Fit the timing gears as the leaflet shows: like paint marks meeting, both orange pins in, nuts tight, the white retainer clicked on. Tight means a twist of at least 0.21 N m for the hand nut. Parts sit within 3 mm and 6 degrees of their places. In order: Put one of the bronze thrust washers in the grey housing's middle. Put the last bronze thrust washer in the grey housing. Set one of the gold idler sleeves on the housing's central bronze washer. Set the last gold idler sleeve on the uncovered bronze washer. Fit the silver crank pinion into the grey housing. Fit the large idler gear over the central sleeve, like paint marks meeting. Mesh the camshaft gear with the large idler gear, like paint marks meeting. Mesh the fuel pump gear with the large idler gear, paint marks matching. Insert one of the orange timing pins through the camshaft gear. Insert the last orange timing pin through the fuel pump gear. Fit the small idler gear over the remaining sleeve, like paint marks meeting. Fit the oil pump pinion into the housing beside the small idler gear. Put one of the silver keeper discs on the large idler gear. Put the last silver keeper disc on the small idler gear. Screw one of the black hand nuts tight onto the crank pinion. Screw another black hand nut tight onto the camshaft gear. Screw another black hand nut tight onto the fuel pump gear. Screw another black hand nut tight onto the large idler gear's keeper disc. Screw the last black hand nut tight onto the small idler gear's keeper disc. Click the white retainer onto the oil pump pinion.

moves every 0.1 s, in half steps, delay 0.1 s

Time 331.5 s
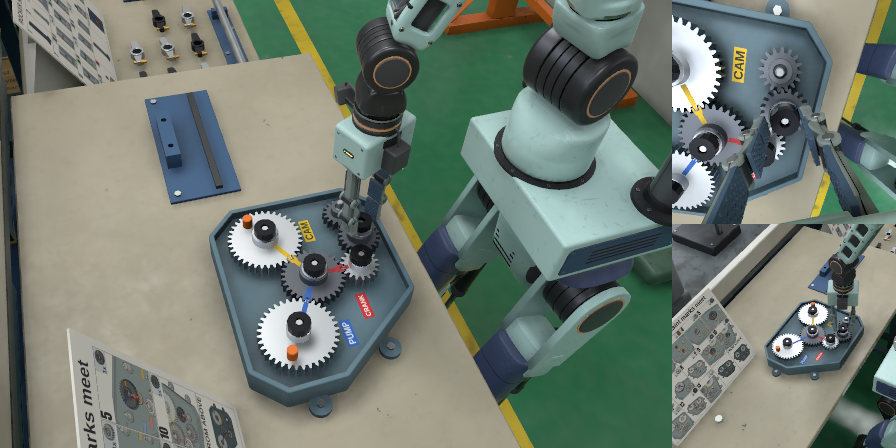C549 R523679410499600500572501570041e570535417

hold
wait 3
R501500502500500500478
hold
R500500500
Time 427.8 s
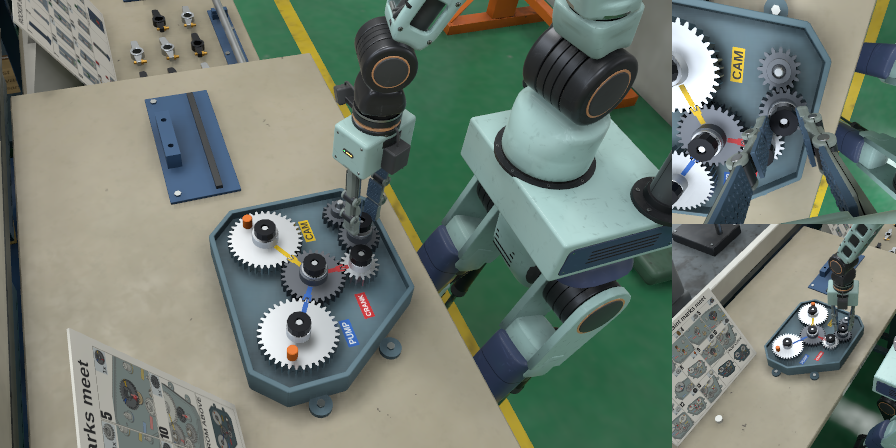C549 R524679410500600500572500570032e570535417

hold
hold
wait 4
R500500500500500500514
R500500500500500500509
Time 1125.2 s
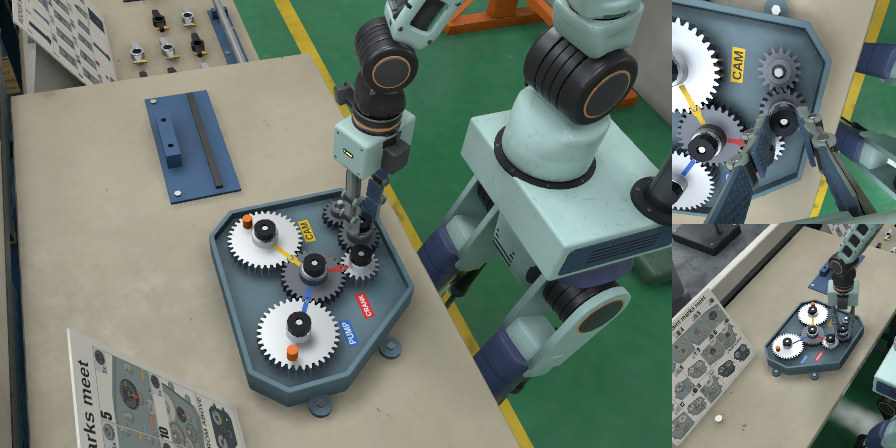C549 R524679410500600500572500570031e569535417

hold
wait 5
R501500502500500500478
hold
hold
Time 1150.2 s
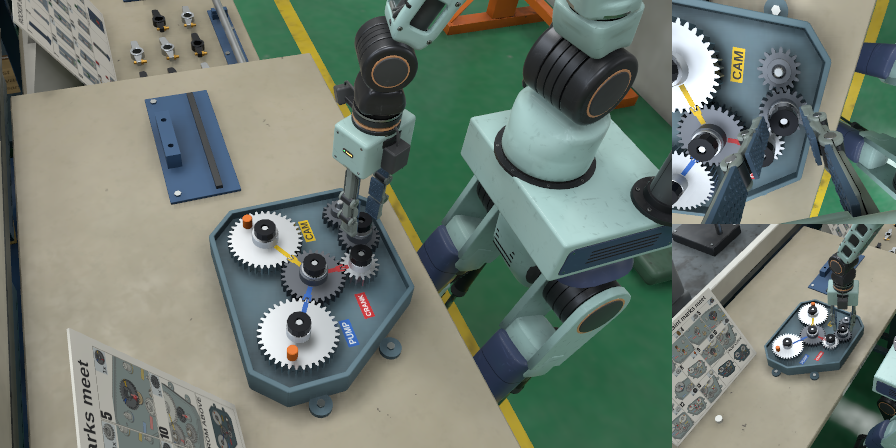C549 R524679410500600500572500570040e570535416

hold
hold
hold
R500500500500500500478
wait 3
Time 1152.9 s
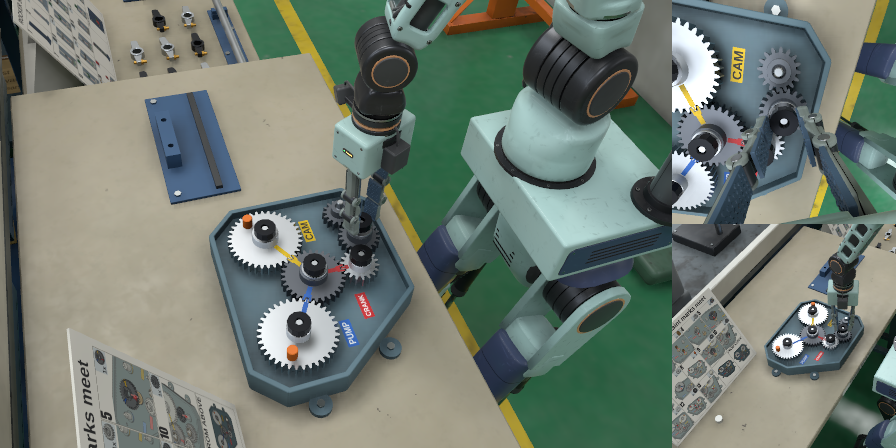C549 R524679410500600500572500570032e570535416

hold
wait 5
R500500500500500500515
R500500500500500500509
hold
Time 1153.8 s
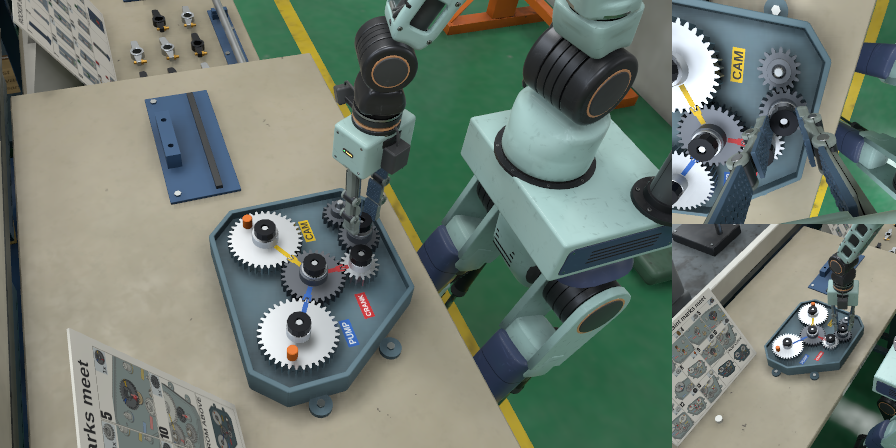C549 R524679410500600500572500570032e570535416

hold
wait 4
R500500500500500500478
hold
hold
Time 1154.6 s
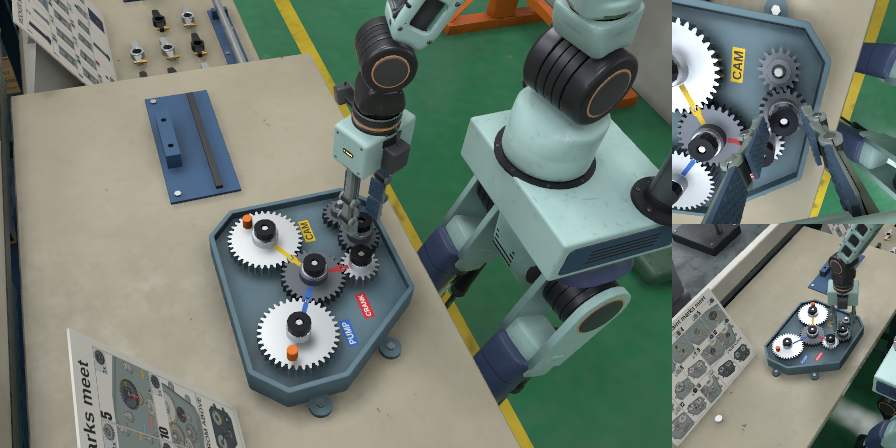C549 R524679410500600500572500570039e570535416

hold
hold
hold
hold
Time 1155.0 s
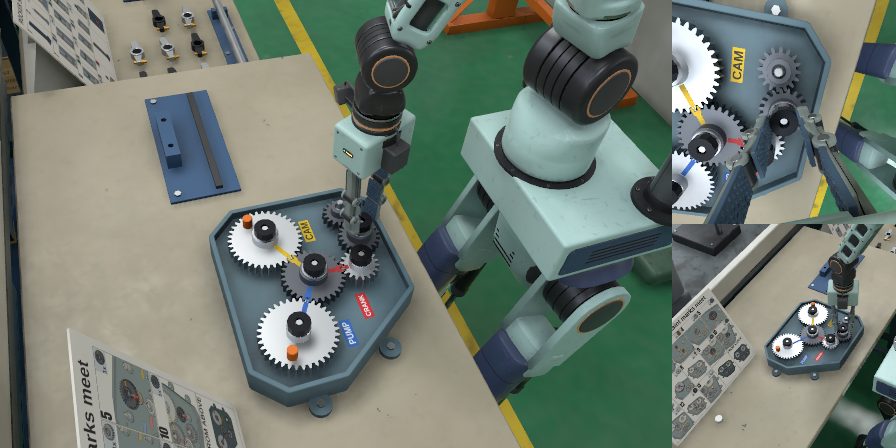C549 R524679410500600500572500570031e570535416

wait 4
R500500500500500500514
R500500500500500500509
hold
hold
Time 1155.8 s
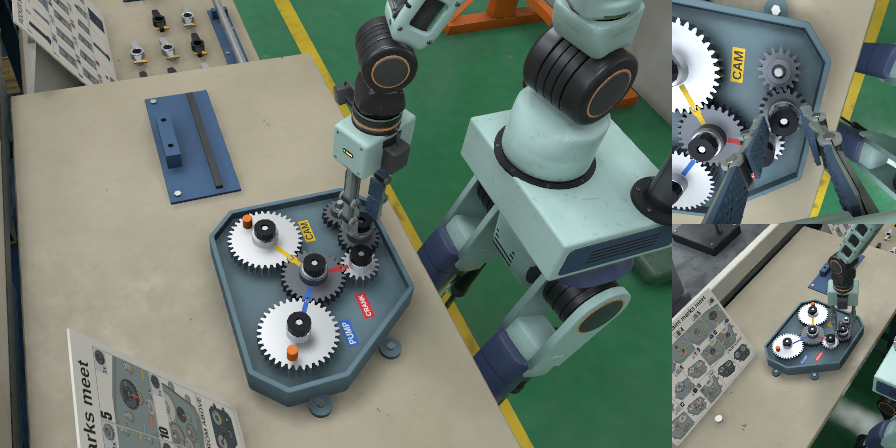C549 R524679410500600500572500570041e570535416

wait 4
R500500500500500500478
hold
hold
hold
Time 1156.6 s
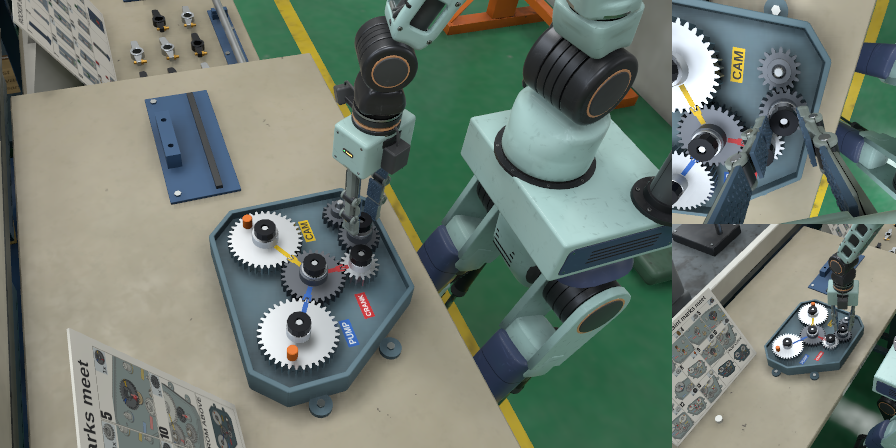C549 R524679410500600500572500570032e570535416

hold
hold
hold
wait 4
R500500500500500500515
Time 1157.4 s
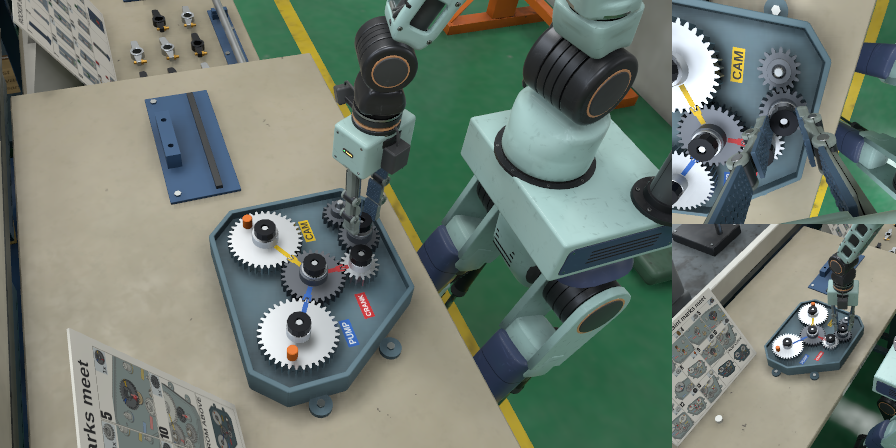C549 R524679410500600500572500570031e570535416

R500500500500500500509
hold
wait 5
R500500500500500500478
hold
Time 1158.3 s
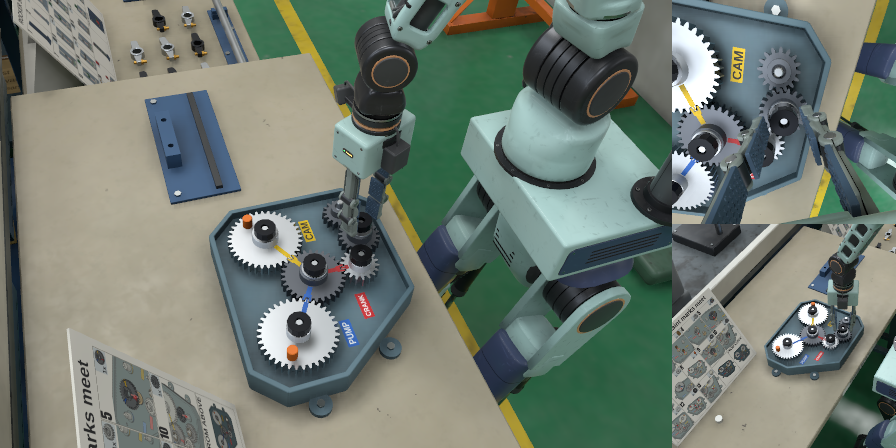C549 R524679410500600500572500570041e570535416

hold
hold
hold
hold
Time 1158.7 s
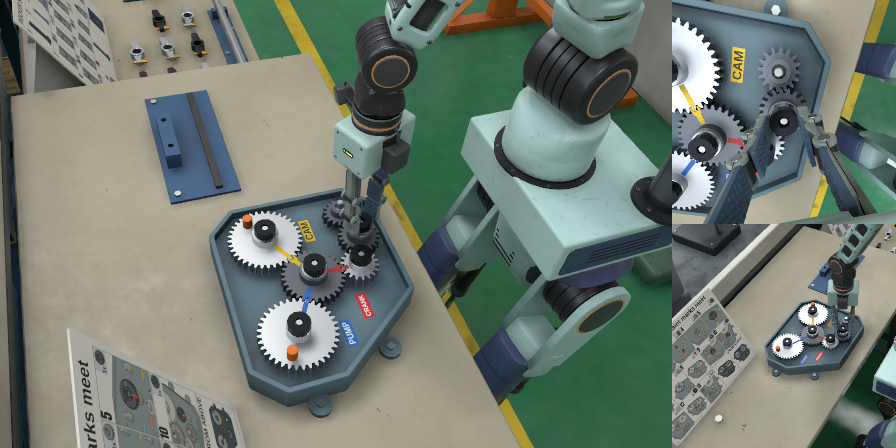C549 R524679410500600500572500570032e570535416

hold
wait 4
R500500500500500500514
R500500500500500500509
hold
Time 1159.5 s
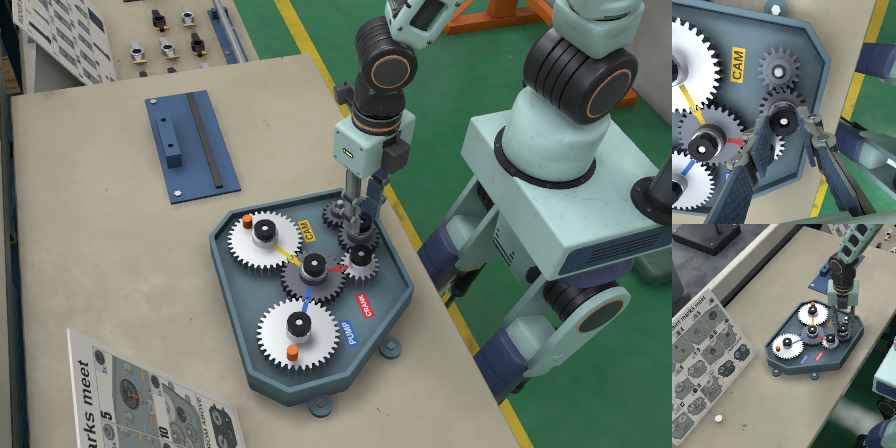C549 R524679410500600500572500570032e570535416

hold
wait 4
R500500500500500500478
hold
hold
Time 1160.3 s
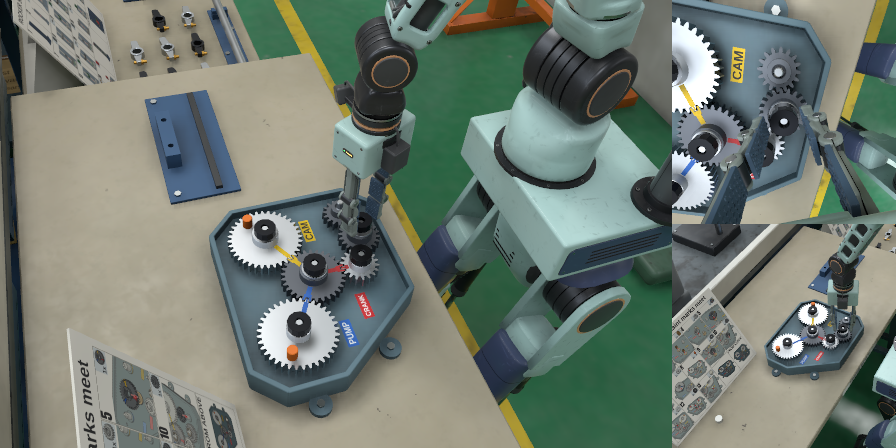C549 R524679410500600500572500570038e570535416

hold
hold
hold
hold
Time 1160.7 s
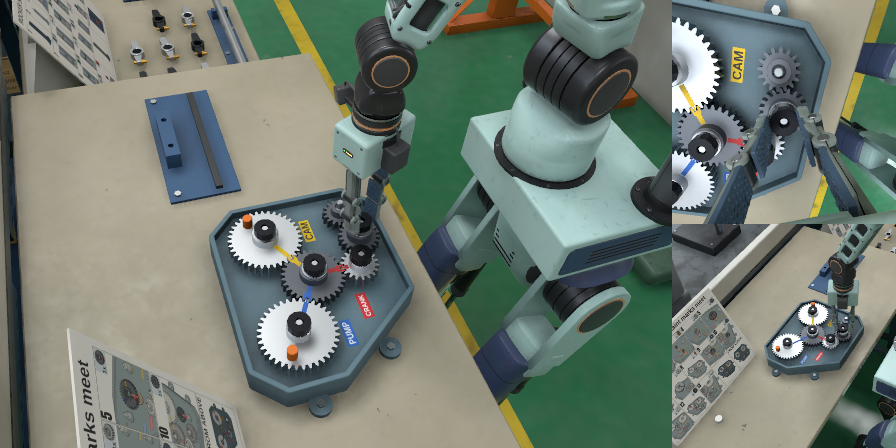C549 R524679410500600500572500570031e570535416

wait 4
R500500500500500500514
R500500500500500500509
hold
hold
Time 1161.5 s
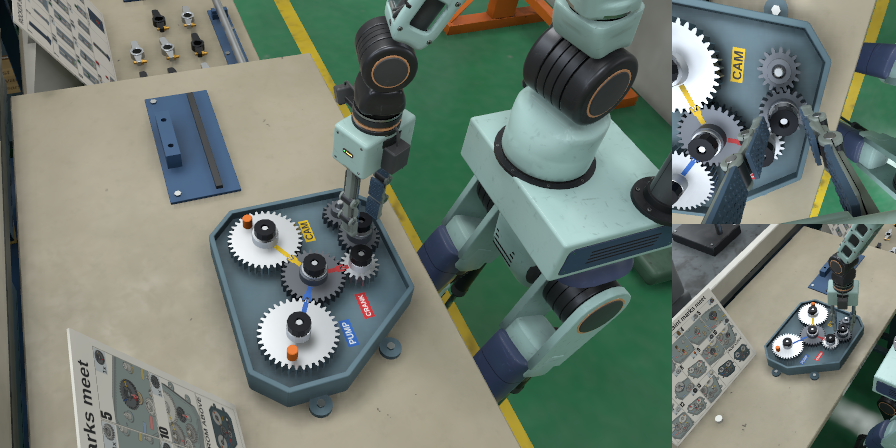C549 R524679410500600500572500570040e570535416

hold
hold
hold
hold
R500500500500500500478
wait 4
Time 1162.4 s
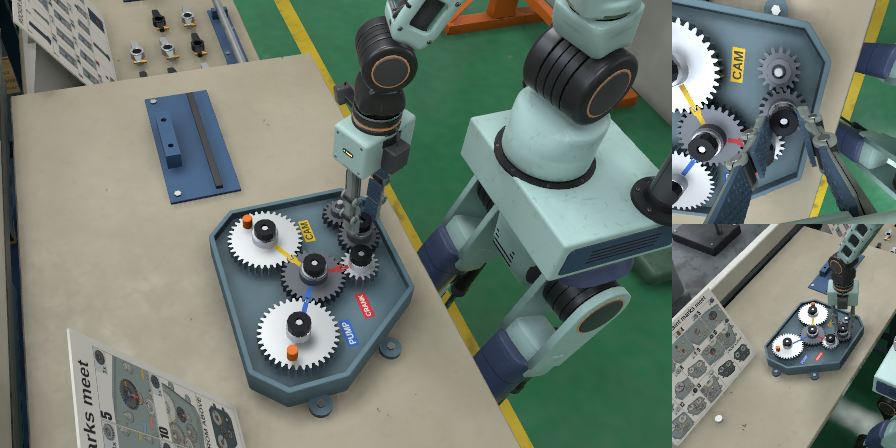C549 R524679410500600500572500570032e570535416

hold
hold
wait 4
R500500500500500500515
R500500500500500500509
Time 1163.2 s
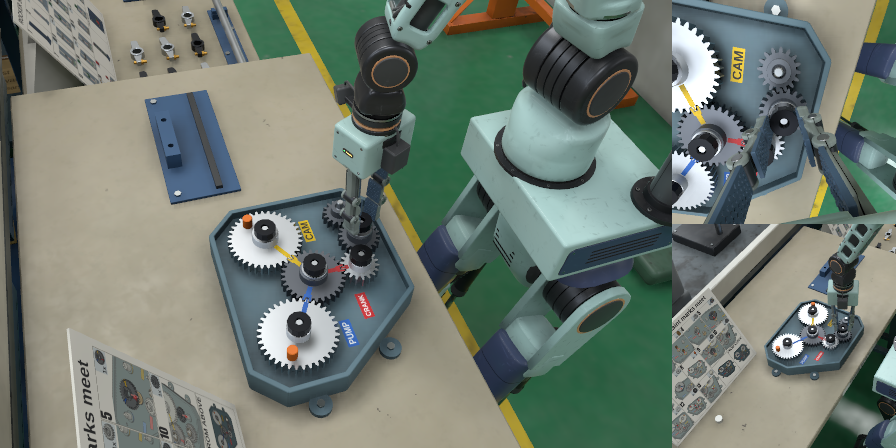C549 R524679410500600500572500570031e570535416

hold
hold
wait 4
R500500500500500500478
hold
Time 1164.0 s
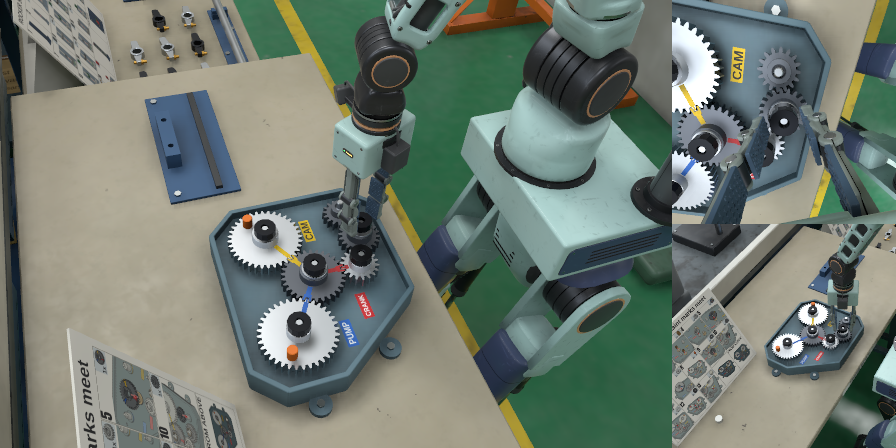C549 R524679410500600500572500570041e570535416

hold
hold
hold
hold
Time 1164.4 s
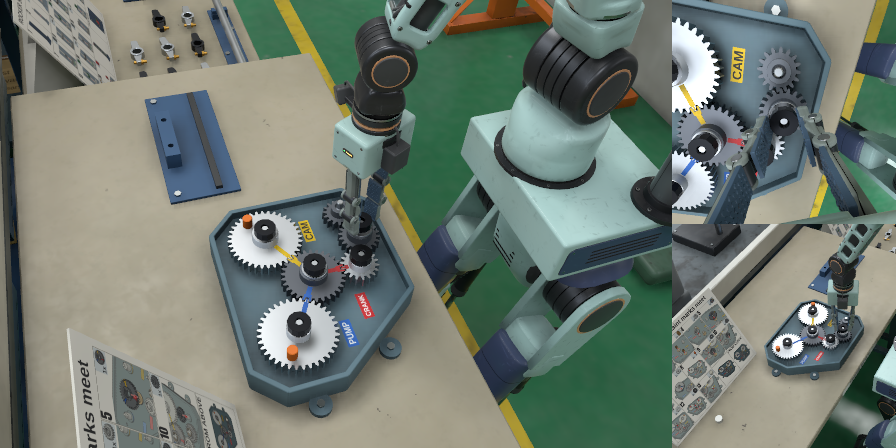C549 R524679410500600500572500570032e570535416

hold
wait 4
R500500500500500500514
R500500500500500500509
hold
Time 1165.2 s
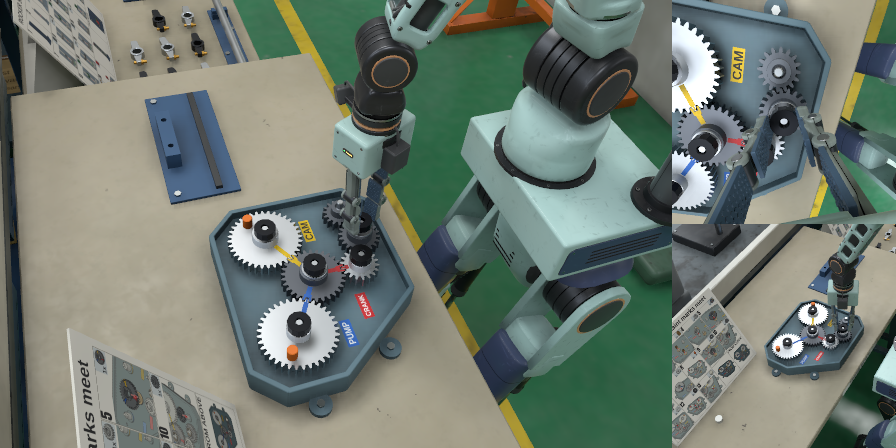C549 R524679410500600500572500570032e570535416

hold
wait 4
R500500500500500500478
hold
hold
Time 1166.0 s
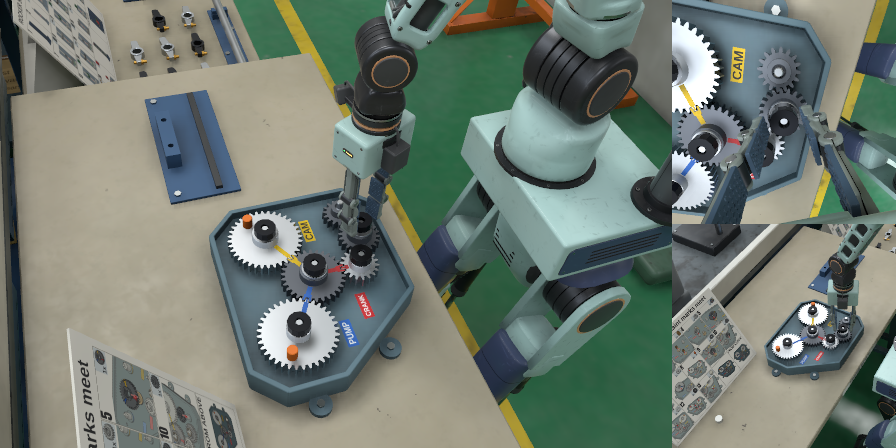C549 R524679410500600500572500570040e570535416

hold
hold
hold
hold
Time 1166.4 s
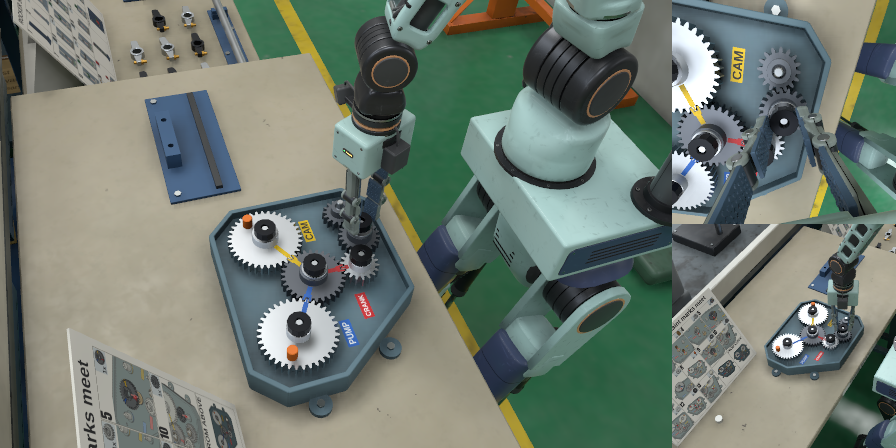C549 R524679410500600500572500570032e570535416

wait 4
R500500500500500500515
R500500500500500500509
hold
hold
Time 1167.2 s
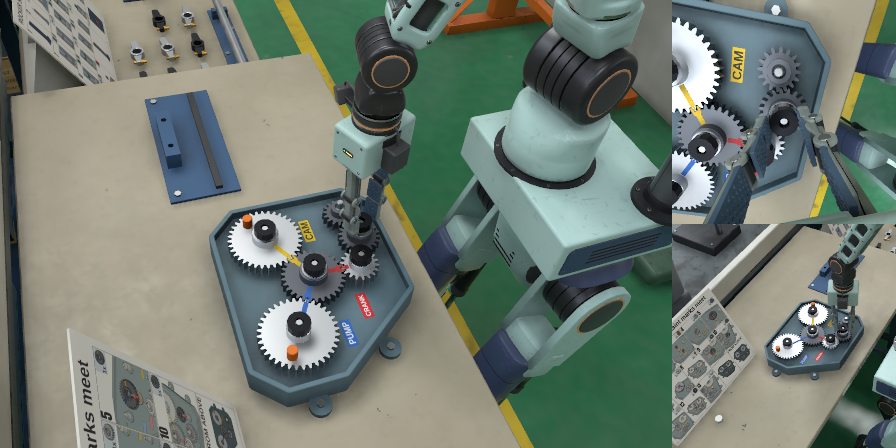C549 R524679410500600500572500570037e570535416

hold
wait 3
R500500500500500500478
hold
hold
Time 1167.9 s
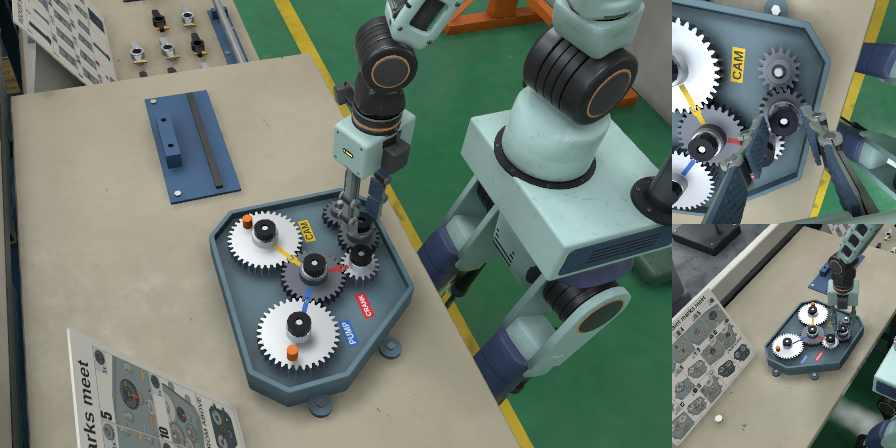C549 R524679410500600500572500570037e570535416

hold
hold
hold
hold
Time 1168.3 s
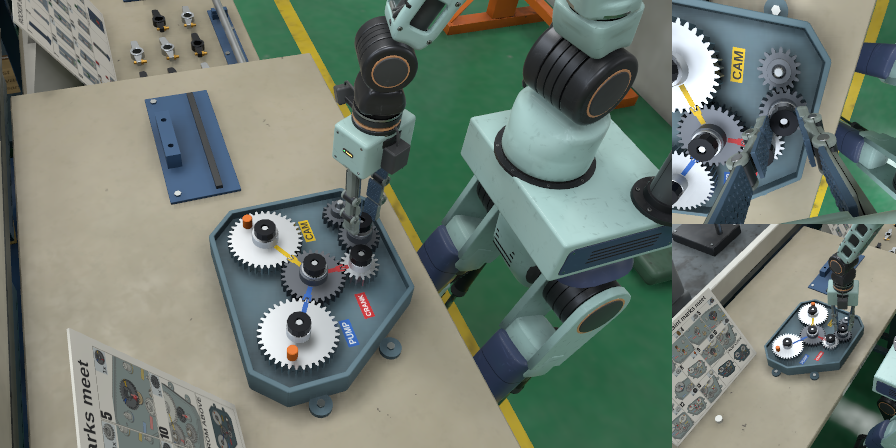C549 R524679410500600500572500570031e570535416

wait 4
R500500500500500500514
R500500500500500500509
hold
hold
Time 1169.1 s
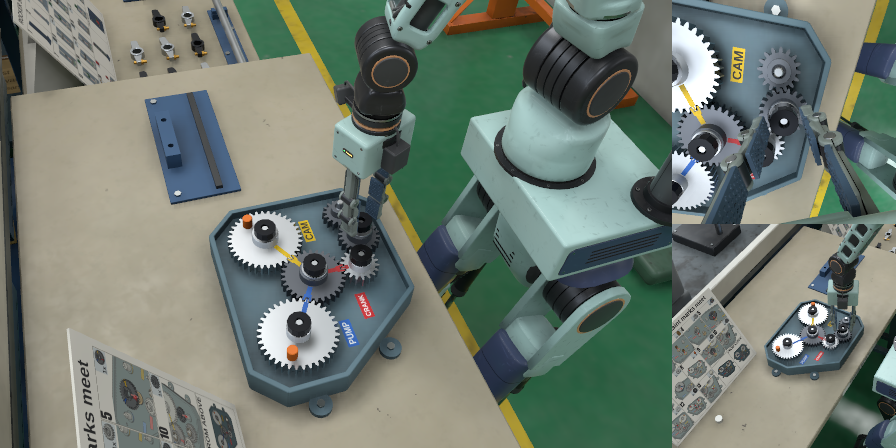C549 R524679410500600500572500570040e570535416

hold
hold
hold
hold
R500500500500500500478
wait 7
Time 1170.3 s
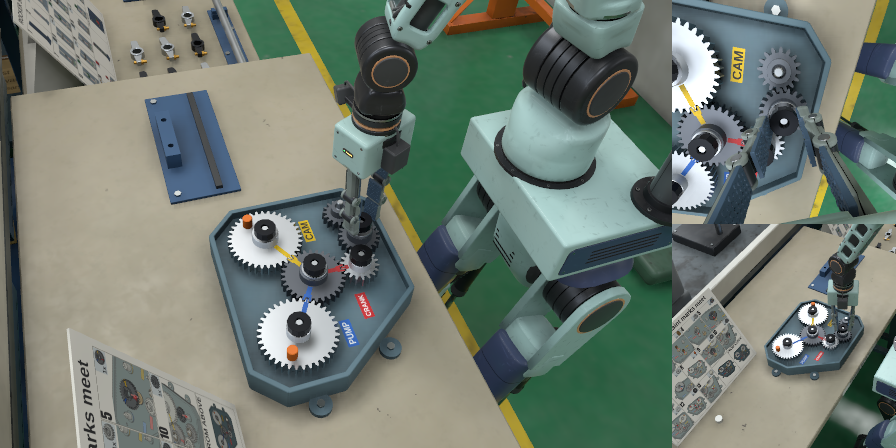C549 R524679410500600500572500570032e570535416

hold
hold
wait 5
R500500500500500500515
R500500500500500500509
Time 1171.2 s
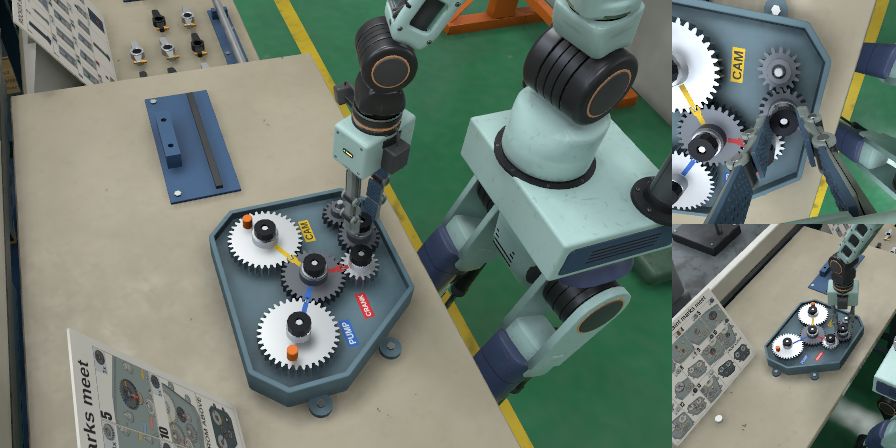C549 R524679410500600500572500570031e570535416

hold
hold
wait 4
R500500500500500500478
hold
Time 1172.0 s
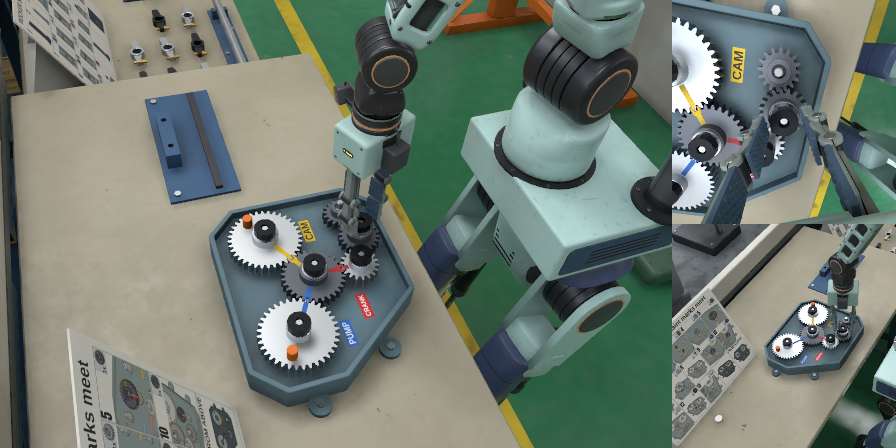C549 R524679410500600500572500570041e570535416

hold
hold
hold
hold
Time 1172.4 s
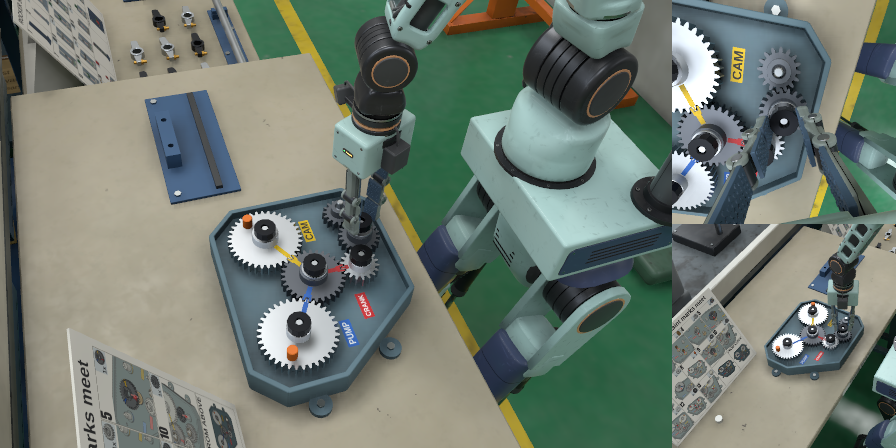C549 R524679410500600500572500570032e570535416

hold
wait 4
R500500500500500500515
R500500500500500500509
hold
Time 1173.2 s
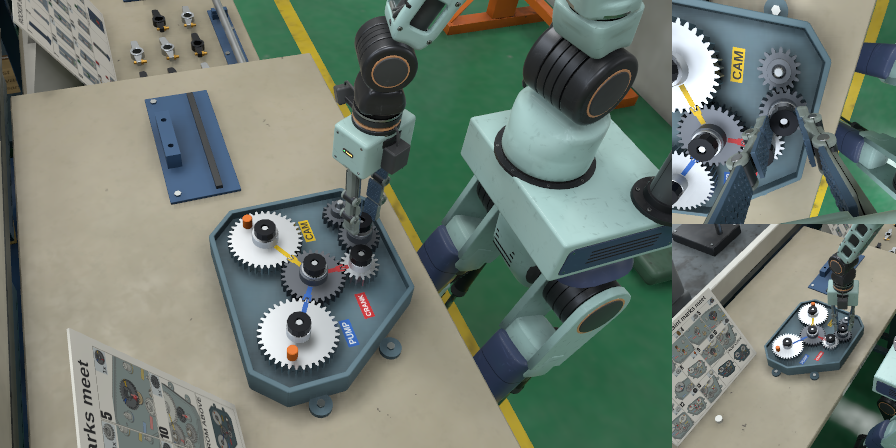C549 R524679410500600500572500570034e570535416

hold
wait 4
R500500500500500500478
hold
hold
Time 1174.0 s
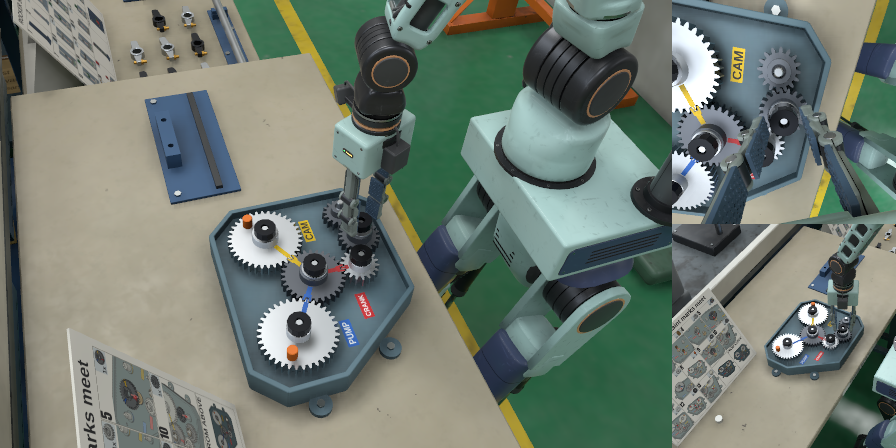C549 R524679410500600500572500570037e570535416

hold
hold
hold
hold
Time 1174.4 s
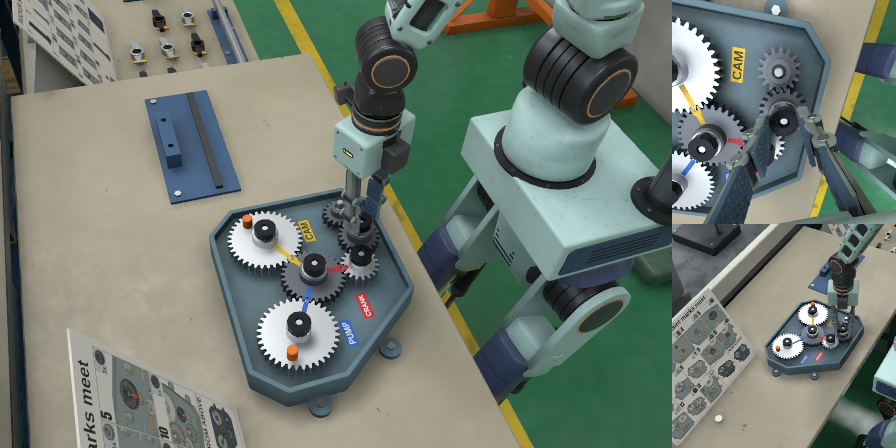C549 R524679410500600500572500570031e570535416

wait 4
R500500500500500500515
R500500500500500500509
hold
hold
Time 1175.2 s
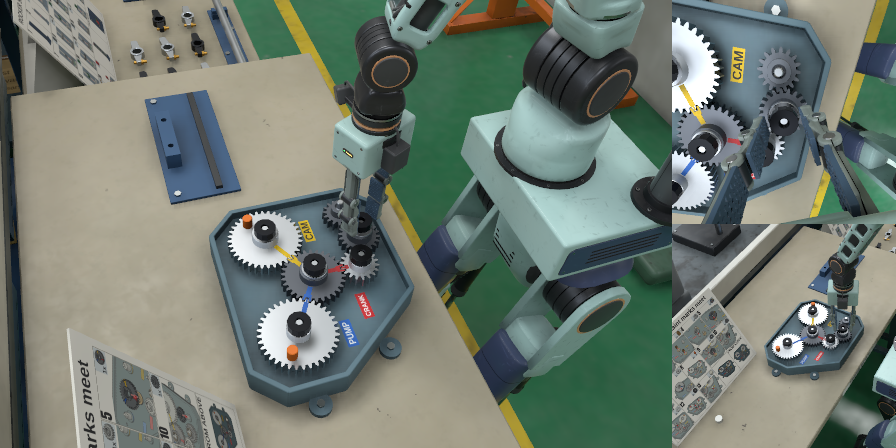C549 R524679410500600500572500570041e570535416

hold
hold
hold
hold
R500500500500500500478
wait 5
